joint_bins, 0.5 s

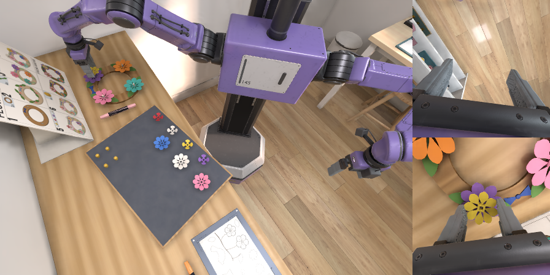R joints 146 37 -87 88 57 -70 -18, 115 -735 60, 0 0 -100, 94 33 0, 52. L joints 140 79 48 124 64 112 -169, 402 328 89, 0 0 -100, -11 99 1, 94. Torso joints 624. Base. Camera 721 -151 739, -48 -3 -88, -17 98 6

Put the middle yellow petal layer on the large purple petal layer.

126 135 132 123 127 132 127 136 128 128 128 128 128 128 128 255 128 128 128 128
